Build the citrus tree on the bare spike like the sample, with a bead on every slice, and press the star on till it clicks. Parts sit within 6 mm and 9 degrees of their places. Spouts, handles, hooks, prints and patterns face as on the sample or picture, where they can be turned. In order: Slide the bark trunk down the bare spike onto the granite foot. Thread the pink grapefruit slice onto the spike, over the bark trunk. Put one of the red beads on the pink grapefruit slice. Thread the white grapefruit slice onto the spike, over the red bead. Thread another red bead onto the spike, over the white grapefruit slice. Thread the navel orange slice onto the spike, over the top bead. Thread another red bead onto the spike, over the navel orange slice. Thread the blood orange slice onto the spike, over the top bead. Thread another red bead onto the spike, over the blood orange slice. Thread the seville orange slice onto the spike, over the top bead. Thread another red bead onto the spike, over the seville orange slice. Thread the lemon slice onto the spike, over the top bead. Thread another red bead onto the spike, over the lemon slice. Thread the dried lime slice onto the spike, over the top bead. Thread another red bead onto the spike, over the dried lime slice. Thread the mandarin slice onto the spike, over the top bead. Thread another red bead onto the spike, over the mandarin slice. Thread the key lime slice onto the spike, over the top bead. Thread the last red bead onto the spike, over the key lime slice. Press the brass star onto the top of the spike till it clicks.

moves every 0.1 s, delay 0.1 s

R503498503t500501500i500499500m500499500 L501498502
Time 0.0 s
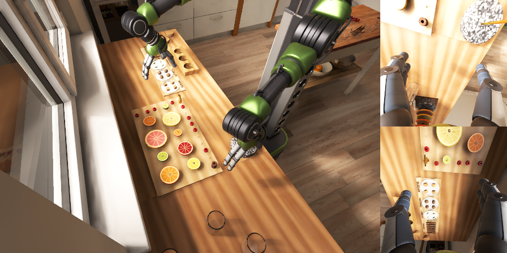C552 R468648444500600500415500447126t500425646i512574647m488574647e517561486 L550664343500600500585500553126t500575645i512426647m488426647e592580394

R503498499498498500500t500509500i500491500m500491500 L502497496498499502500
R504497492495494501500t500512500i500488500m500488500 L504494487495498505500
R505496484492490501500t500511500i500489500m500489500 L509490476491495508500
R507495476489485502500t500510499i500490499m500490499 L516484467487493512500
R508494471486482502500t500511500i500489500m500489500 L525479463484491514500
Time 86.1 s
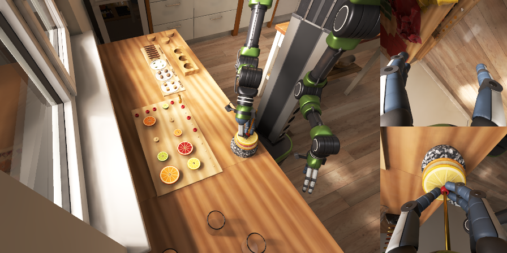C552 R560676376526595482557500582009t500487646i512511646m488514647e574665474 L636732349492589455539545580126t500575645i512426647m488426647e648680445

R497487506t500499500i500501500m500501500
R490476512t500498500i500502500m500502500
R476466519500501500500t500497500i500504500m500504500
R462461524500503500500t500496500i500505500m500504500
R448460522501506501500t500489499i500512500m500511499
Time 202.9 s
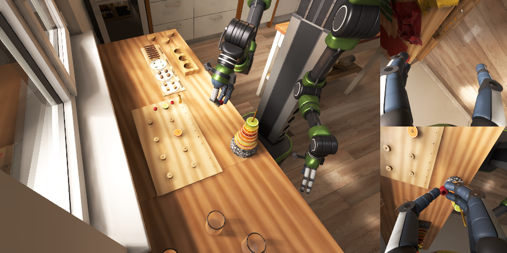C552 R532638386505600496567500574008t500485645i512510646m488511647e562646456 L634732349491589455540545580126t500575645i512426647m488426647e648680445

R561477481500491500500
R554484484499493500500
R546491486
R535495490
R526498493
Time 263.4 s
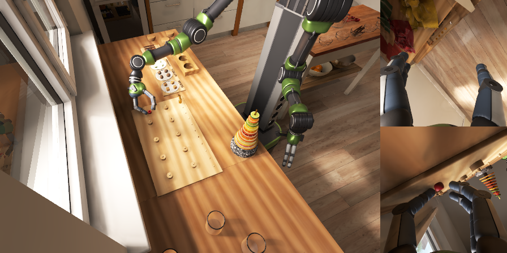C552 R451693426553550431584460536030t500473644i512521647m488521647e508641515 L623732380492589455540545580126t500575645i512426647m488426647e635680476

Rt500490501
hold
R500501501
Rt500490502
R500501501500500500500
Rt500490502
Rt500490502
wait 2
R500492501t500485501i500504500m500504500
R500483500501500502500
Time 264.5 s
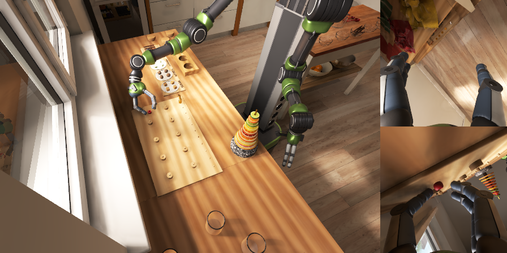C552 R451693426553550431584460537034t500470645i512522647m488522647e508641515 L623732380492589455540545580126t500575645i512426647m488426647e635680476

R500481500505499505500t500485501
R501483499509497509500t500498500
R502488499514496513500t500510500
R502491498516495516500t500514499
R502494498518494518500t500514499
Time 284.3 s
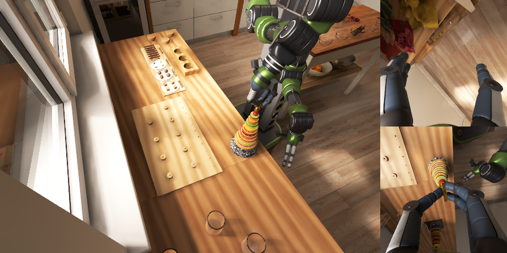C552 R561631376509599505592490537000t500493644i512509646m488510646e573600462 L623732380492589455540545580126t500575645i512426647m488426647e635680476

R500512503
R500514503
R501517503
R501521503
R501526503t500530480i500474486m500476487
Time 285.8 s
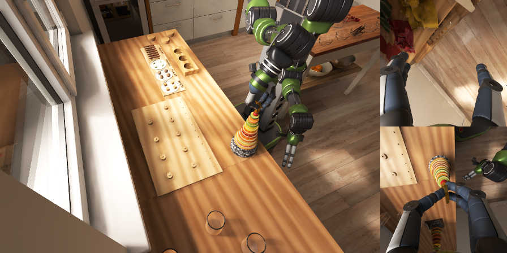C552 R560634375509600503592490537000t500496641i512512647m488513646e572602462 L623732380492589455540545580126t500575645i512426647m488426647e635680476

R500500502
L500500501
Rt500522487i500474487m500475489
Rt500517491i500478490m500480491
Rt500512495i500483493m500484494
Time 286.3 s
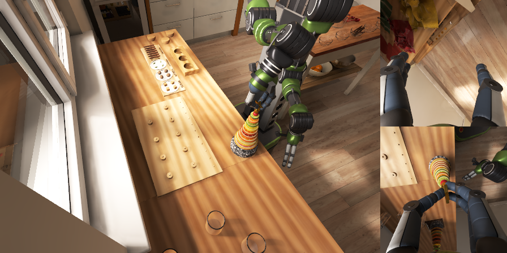C552 R560634375509600503592491537000t500495642i512512647m488513647e573603463 L623732380492589455540545580126t500575645i512426647m488426647e635680476

Rt500507498i500488495m500489496
R500499501t500505499i500490496m500491497
R500497501t500504499i500491497m500492497
R500495501t500503500i500492498m500493498
R500493501t500502500i500493498m500494498
R500491502
R501491502t500502499i500494497m500495498
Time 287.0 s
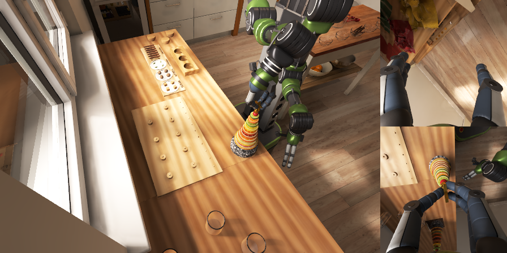C552 R560633375509600503592491537002t500493645i512512648m488513647e573602462 L623732380492589455540545580126t500575645i512426647m488426647e635680476

R501492502i500495498
Rm500497499
R500496502
Ri500496498
Ri500496499
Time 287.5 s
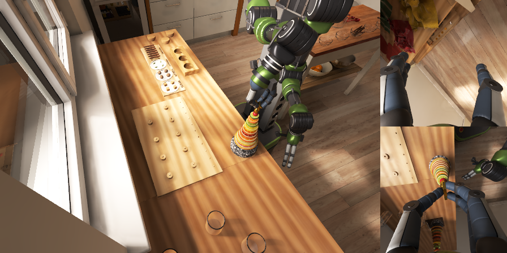C552 R560631375509600502592491537003t500492645i512511648m488513647e573601462 L623732380492589455540545580126t500575645i512426647m488426647e635680476

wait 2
Rt500502499i500498499m500498499
Rt500501500i500500499m500499500
Rt500498500i500501500m500501500
Rt500497500i500502500m500503500
Rt500495500i500503499m500504499
Rt500491500i500507499m500506499
Rt500484500i500515498m500513499
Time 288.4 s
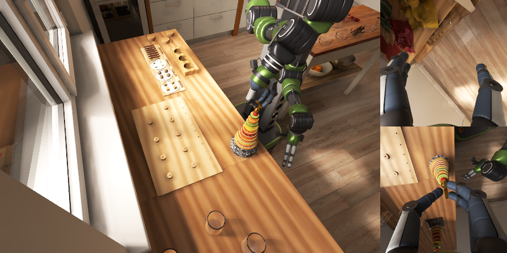C552 R560631375509600502592491537009t500490645i512515648m488516647e573601462 L623732380492589455540545580126t500575645i512426647m488426647e635680476

Rt500477501i500520499m500520500
Rt500478501i500519500m500519500
Ri500512500m500512500
hold
hold
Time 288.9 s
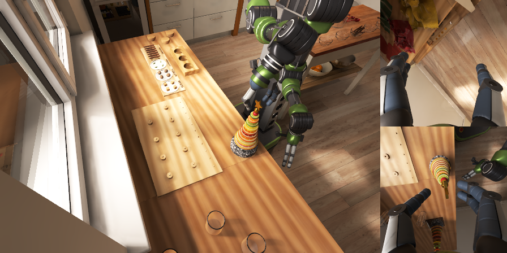C552 R560631375509600502593491537057t500463646i512537647m488537647e573601462 L623732380492589455540545580126t500575645i512426647m488426647e635680476

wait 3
R500498502
R500494502
R500486502
R501479502
R501473503
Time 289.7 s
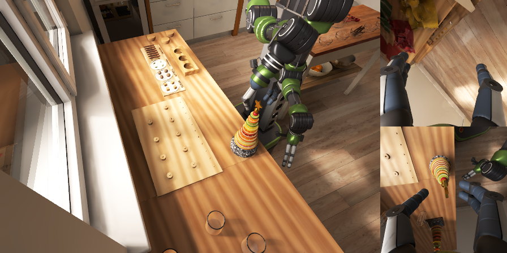C552 R560629375509600502593491537059t500461646i512538647m488538647e573599462 L623732380492589455540545580126t500575645i512426647m488426647e635680476

R501472503
R501473503
R500477502
hold
R500492502
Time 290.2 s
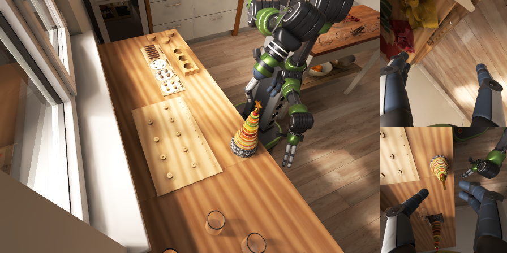C552 R560620375509600502592491537059t500461646i512538647m488538647e573593461 L623732380492589455540545580126t500575645i512426647m488426647e635680476

hold
hold
hold
R491498508t500497500i500503500m500503500
R481498515t500492500i500508500m500508500
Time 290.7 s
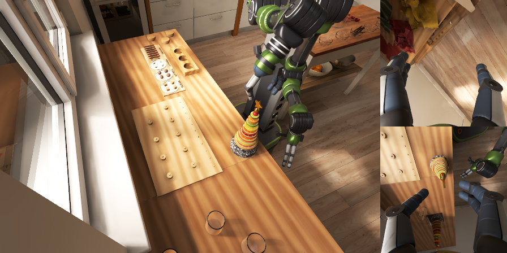C552 R560618375509600502592491537059t500461646i512538647m488538647e573592461 L623732380492589455540545580126t500575645i512426647m488426647e635680476

R468498523
R460500528
R455503532
R454507533
R455510533
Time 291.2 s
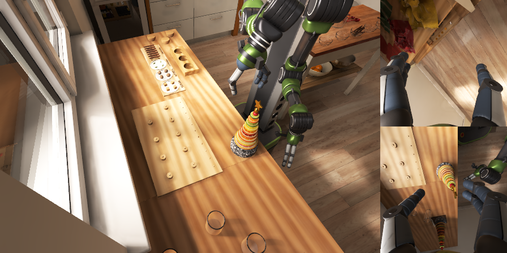C552 R547618383509600502592491537074t500454646i512545647m488545647e566603463 L622732380492589455540545580126t500575645i512426647m488426647e635680476

R456512531
R461511527
R469509522
R480506515
hold
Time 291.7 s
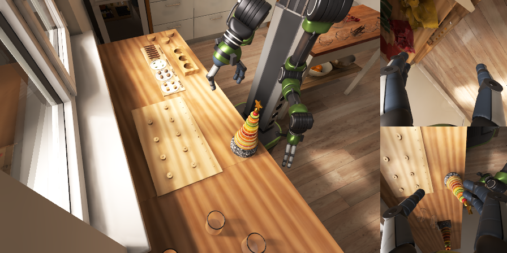C552 R532623393509600502592491537075t500454646i512545647m488545647e557615467 L622732380492589455540545580126t500575645i512426647m488426647e635680476

hold
hold
hold
hold
hold
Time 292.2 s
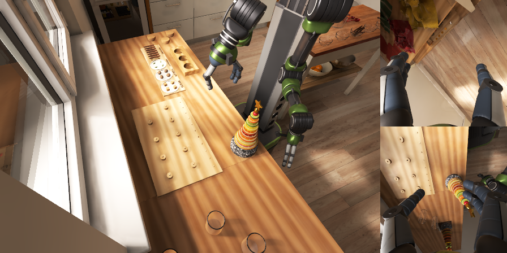C552 R530623394509600502592491537075t500454646i512545647m488545647e556617468 L623732380492589455540545580126t500575645i512426647m488426647e635680476

hold
hold
hold
hold
hold
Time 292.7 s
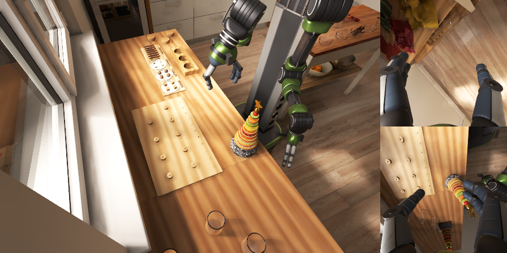C552 R530623394509600502593491537075t500454646i512545647m488545647e556617468 L623732380492589455540545580126t500575645i512426647m488426647e635680476

done
